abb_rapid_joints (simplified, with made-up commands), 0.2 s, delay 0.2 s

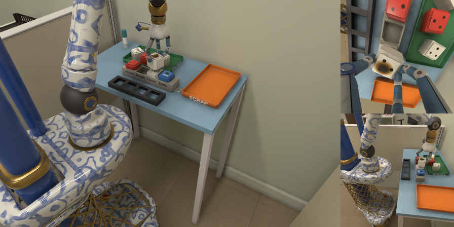R joints -5 19 6 99 -2 62 15, 502 77 1006, 1 1 -100, 100 -6 1, 34, tips 0 -58 146, 4 6 145, -6 6 144. Torso joints 506. Base. Camera -185 -598 1527, 55 49 -67, 66 -75 0
MoveAbsJ [-4.8,18.7,6.0,98.8,-1.7,62.1,15.0], v10, fine, tool0;
g_MoveTo 33.5;
Set_thumb [0.0,-58.2,145.8];
Set_index [4.1,5.9,145.4];
Set_middle [-6.3,6.2,143.8];
Set_torso [506.2];
Set_base [0.0,0.0,0.0];

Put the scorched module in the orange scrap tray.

MoveAbsJ [1.9,22.7,-1.0,92.6,0.5,64.1,22.1], v300, fine, tool0;
g_MoveTo 32.5;
Set_thumb [0.0,-20.0,138.8];
Set_index [-23.1,-18.8,116.3];
Set_middle [16.7,-14.9,121.9];
